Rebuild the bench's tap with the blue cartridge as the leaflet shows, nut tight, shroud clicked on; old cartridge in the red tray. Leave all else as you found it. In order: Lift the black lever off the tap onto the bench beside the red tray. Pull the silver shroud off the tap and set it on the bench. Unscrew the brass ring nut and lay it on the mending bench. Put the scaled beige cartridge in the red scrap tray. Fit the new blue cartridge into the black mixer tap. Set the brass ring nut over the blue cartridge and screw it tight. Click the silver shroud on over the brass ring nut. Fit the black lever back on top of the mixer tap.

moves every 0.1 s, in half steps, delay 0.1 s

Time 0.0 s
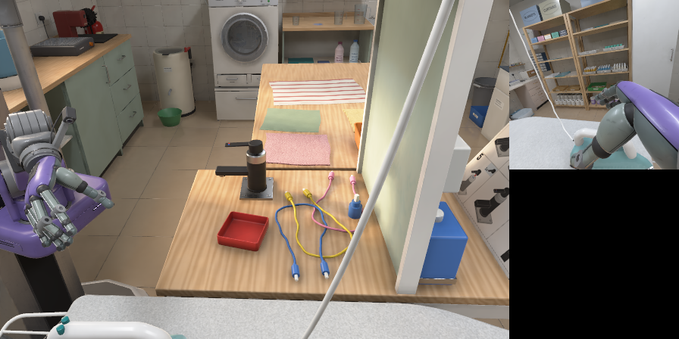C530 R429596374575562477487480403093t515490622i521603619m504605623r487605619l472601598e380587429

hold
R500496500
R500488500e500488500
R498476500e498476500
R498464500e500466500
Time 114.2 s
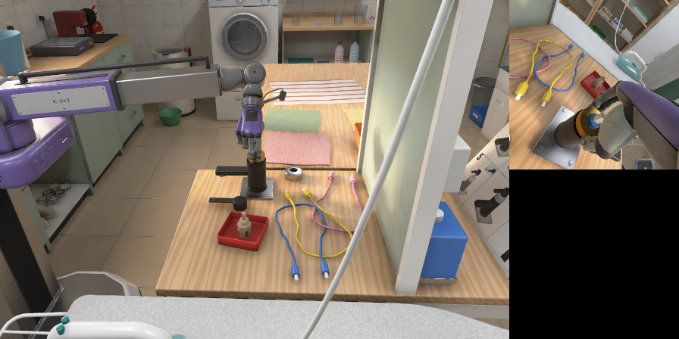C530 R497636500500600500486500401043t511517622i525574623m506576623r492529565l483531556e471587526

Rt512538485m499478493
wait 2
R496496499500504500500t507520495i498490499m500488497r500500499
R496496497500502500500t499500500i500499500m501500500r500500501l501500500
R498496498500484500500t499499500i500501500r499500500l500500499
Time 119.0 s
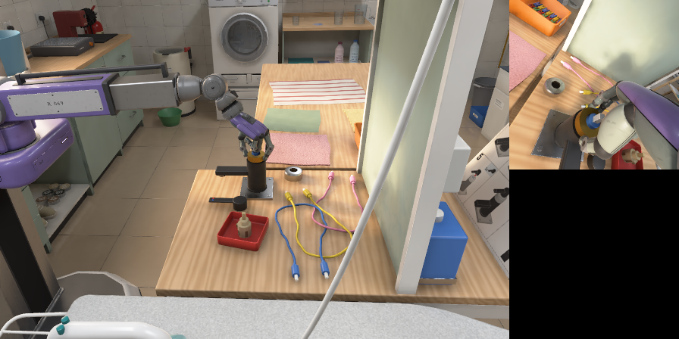C530 R497636500500600500594500466047t514515622i525577623m507577623r492528565l483531557e444587507

Rt501498500i500502500m500502500r500501500
Rt501495500i500506500m500506500r500500503l500500502
Rt501494500i499509500m500508500r500501506l500500508
Rt500497500i499507500r500501504l500500510
Ri499503500m500503500r499502508l500500505
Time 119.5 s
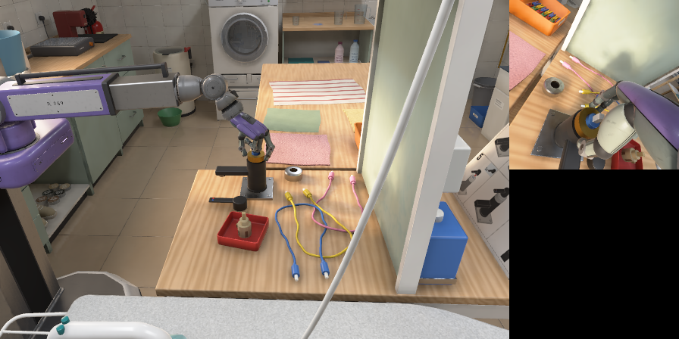C530 R497636500500600500594500465058t515510622i525582623m507582623r492528568l483531559e444587507

R498484500t500499500i500502500m500503500l500500505
R498458500t500496500i500504500m500505500r499502504l500500505
R500452500500504498500r500501503
R504468503503510496500
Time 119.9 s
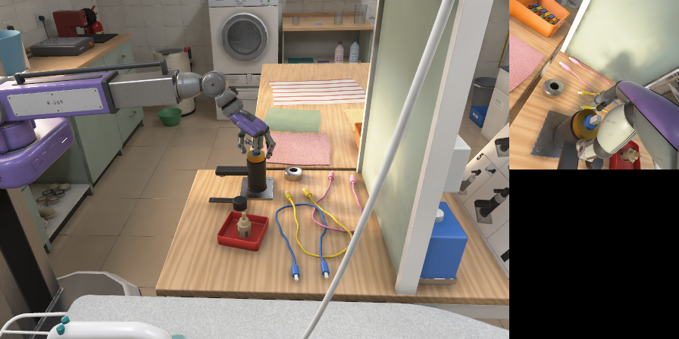C530 R497632500500600500594500465065t515507622i524587623m507588623r491531576l482531567e444584507

R507490507505518493500l500501502
R510498512506526489500
R512500514506532487500
R514502514508534487500l500501501
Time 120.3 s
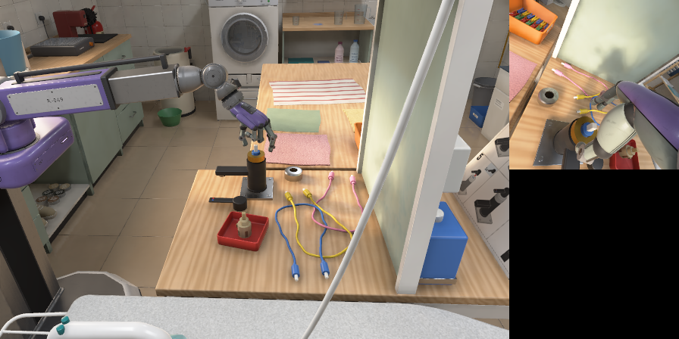C530 R499628502505600503588497454070t515505622i524589623m507590623r491531578l482532569e445582510

R516502517508536487500
R514500514508536485500
R514500516508534485500
R514500516508536485500
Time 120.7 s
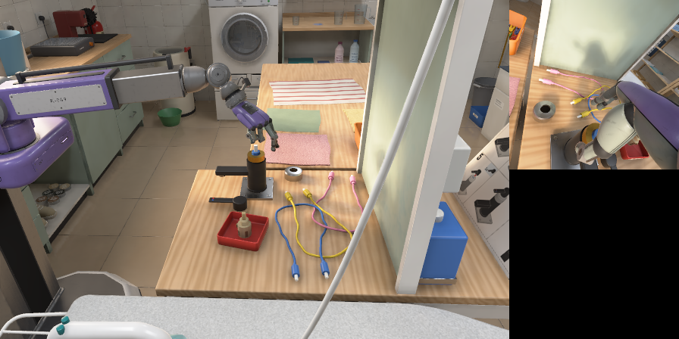C530 R503629506516599506573492432070t515505622i524589623m507590623r491531578l482532570e447584517

R516502517508536487500
R516502517508536487500
R514502516508536485500
R514500516506534485500
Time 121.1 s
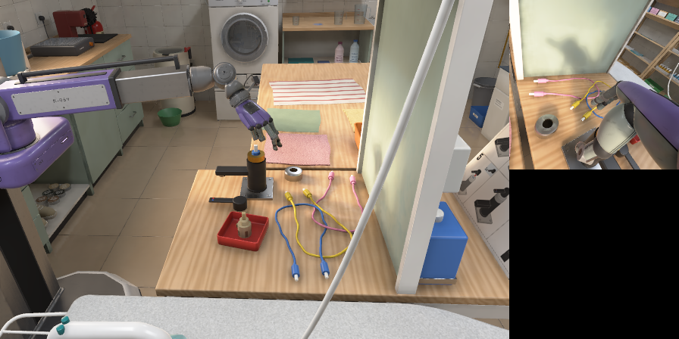C530 R507630509527596506552491415070t515505622i524589623m507590623r491531578l482532570e450586525

R516500517506534485500
R516500517508536487500
R515502519508536487500
R516502517508536485500
